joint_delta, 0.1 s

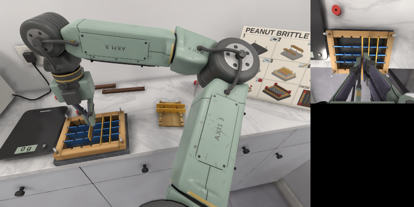R joints 23 114 -69 116 -59 98 80, 506 259 108, 0 -1 -100, 35 -94 1, 2. Torso joints 613. Base. Head 9 43. Camera 238 13 449, 73 11 -68, 15 -99 0

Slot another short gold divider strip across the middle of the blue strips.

R494491481516484477518498 T501
